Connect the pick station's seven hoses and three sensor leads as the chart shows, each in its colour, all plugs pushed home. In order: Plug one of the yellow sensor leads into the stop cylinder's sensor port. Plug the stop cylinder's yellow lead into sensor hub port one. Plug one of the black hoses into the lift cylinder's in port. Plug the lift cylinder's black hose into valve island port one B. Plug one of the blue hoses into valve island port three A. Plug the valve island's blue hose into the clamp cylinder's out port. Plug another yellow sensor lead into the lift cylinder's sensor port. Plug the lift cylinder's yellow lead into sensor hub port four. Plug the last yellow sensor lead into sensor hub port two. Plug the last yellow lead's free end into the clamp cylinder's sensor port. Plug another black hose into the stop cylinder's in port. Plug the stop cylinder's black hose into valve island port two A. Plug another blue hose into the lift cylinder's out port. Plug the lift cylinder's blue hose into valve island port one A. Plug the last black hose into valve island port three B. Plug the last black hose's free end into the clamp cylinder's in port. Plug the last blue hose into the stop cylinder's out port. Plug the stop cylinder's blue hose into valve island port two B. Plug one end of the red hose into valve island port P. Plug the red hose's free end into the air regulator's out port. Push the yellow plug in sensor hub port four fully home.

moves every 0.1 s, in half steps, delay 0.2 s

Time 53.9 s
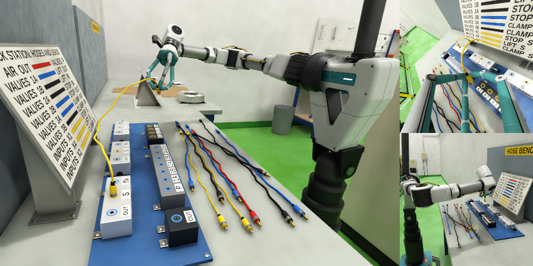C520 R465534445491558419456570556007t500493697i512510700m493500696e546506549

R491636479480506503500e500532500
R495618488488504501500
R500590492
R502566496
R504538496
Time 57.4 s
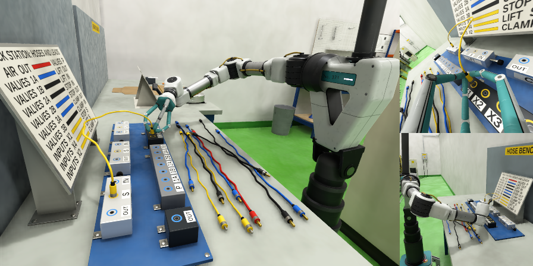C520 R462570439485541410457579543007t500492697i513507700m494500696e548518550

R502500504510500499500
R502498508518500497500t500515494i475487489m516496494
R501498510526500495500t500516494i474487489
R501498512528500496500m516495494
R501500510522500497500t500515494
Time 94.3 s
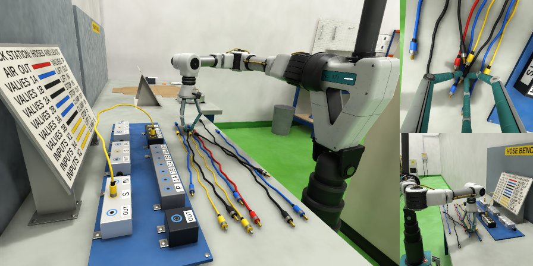C520 R490585489500600500400500492008t500483700i505504702m495504702e552509553

R502498504
R499496510i488492494m512492494
R497496514t500509497
R495496516
hold
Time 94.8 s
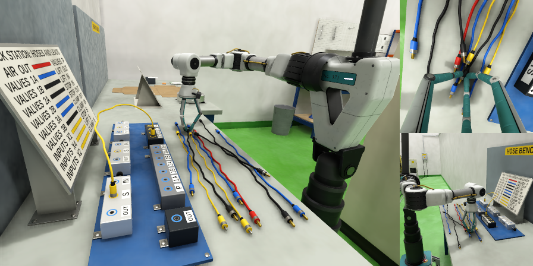C520 R490585490500600500400500492005t500484700i504503701m496503701e553509553

hold
hold
hold
R502498500
Rt500509497i490494495m510494495
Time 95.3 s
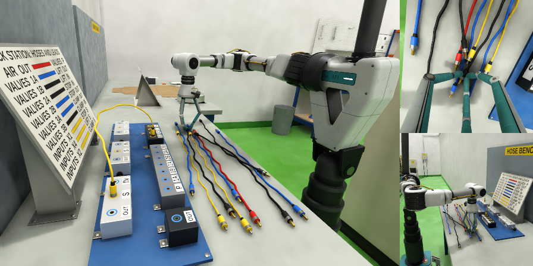C520 R489585492500600500400500492005t500484700i504503701m496503701e553509553

Rt500505498i498498497m502498497
Rt500500499i507504498m492504498
Rt500498500i511505499m489506499
Ri511505500m488505500
Ri506503501m494503501
R502494498i501501500m499501500
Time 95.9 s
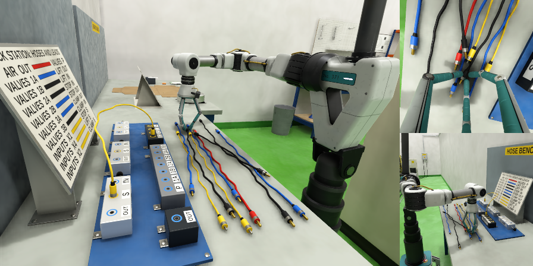C520 R489585492500600500400500492015t500484699i511507699m489507699e554509554

R502486498m501500500
R502476498
R502468498
R502468498
R502472498
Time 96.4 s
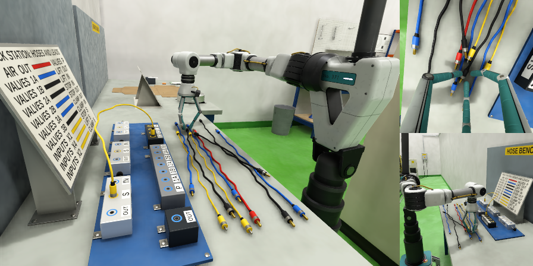C520 R489583492500600500400500492024t500482699i516509699m484509699e554509554

R502478498
hold
hold
hold
hold
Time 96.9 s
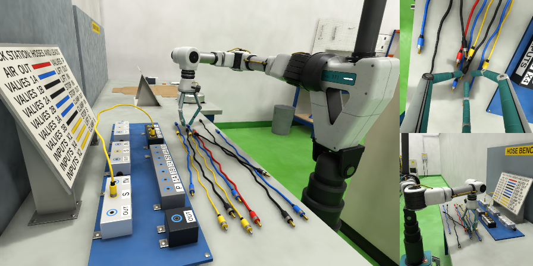C520 R489579492500600500400500492024t500482699i516509699m484509699e554508554

R506506498500498500500t500498500i502501500m498501500
R508514498500496500500
R510524499500494500500
R508528498
R506528496
R504526498
R502520498
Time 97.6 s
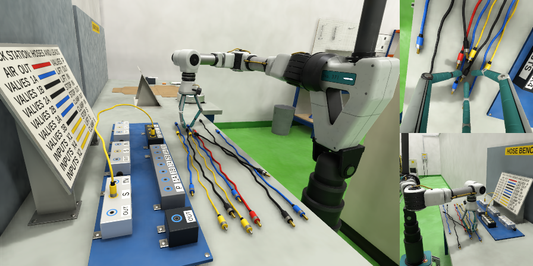C520 R490582492500600500401500489028t500480699i518510699m482510699e554509554

R502514498
R502508498
hold
Rt500499501
hold
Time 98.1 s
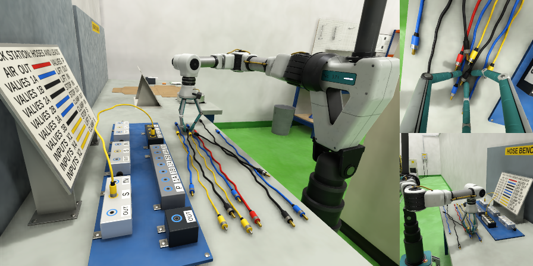C520 R490586492500600500401500489027t500481699i518510699m482510699e554509554

hold
R502498500t500500501i499499500m501499500
R502488500t500502500i496498499m504498499
R502470500t500506498i491495497m509495497
R502456498t500501500i499500500m501499500
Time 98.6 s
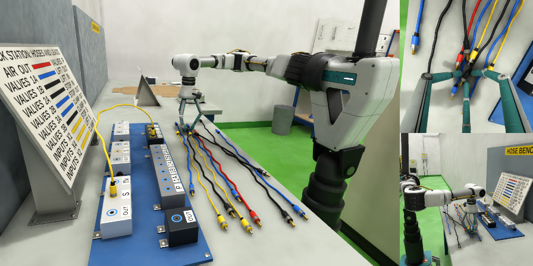C520 R490586492500600500401500489027t500481699i518510699m482510699e554509554

R502458498t500498501
Ri504502502m496502502
hold
hold
hold
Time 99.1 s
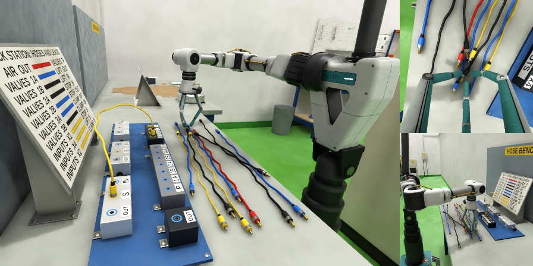C520 R490580492500600500401500489022t500482699i515509699m485509699e554509554

R504506498
R504516498
R504524498
R502524498
R502520498
R502516498
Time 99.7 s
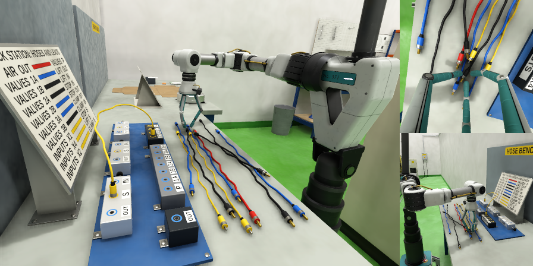C520 R490582492500600500401500489023t500482699i516509699m484509699e554509554

hold
hold
hold
Rt500503500i498499500m502499500
Rt500505500i496498500m504498500
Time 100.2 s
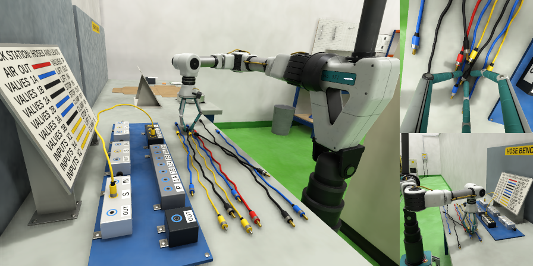C520 R490586492500600500401500489023t500482699i516509699m484509699e554510554

Rt500505500i496497500
Rt500505500i500499500m499500500
Rt500506500i501500500
Rt500503499i498498499m502498499
Rt500507497i491494497m509494497
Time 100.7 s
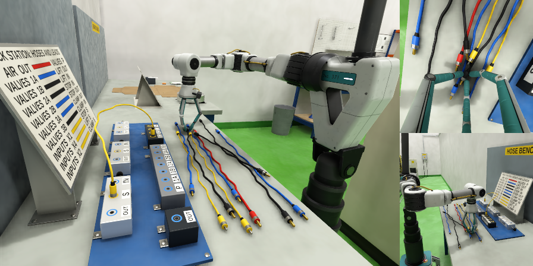C520 R490586492500600500401500489018t500485700i513508700m487509700e554510554

Rt500511495i486490495m515490495
R502498500t500508497i491494497m508493497
R500496504i494494497m506493497
R497496510t500509498i495493498
R495496514t500507498i497494498m503494498
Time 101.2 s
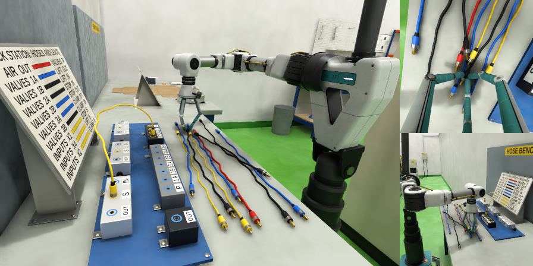C520 R490586492500600500401500489008t500487699i506507698m494507698e554510554

R495496514
R497496510t500510497i495493497m504493498
Rt500511497i493493497m506493498
Rt500508498i497495498m503495499
R502498500
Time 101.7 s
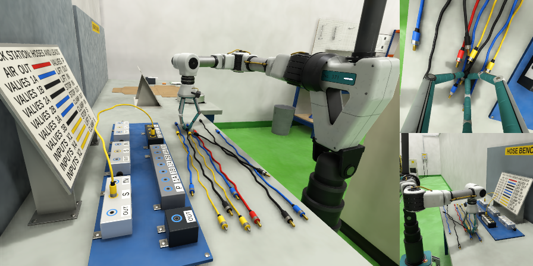C520 R489585494500600500401500489007t500487699i506507698m495507698e555510554

hold
hold
Ri496494498m502494498
Rt500505498i499496499m500496499
Rt500499500i505499501m494499501
Rt500494500i510502501m490502501
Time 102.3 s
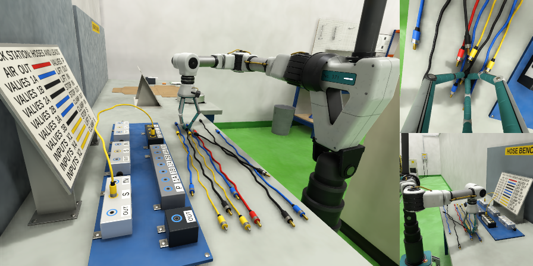C520 R489585495500600500401500489006t500488699i505507698m495507698e555510554

Rt500494501i510503502m490502502
Rt500495500i507503501m493502501
R502496498t500498500i502501500m497501500
R502490498m499500500
R502482498
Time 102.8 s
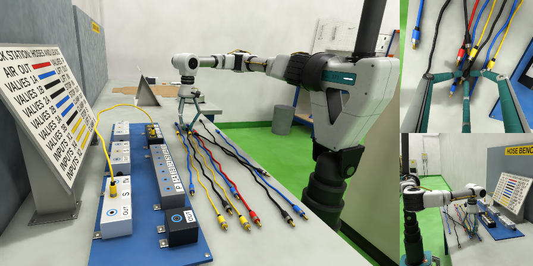C520 R489586495500600500401500489023t500482700i516509700m484509700e555510554

R502472498m501500500
R502466498t500501500
R502468498
R502474498
hold
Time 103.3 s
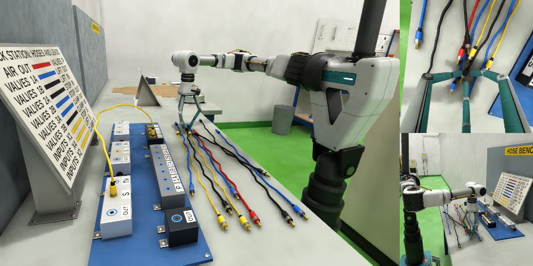C520 R489582495500600500401500489024t500481699i516509699m484509699e555509554

R504490498
hold
hold
hold
R504506498500498500500t500498500i501501500m498501500
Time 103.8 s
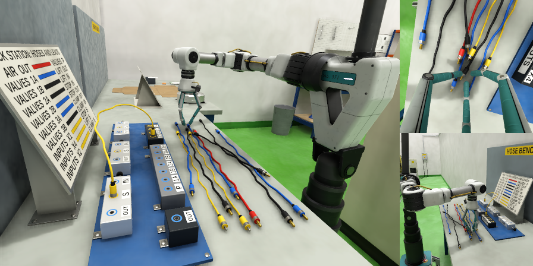C520 R489579495500600500401500489024t500482699i516509699m484509699e555509554

R506514498
R506524498500496500500
R506528498i501500500
R504528498
R504526498
R504520498
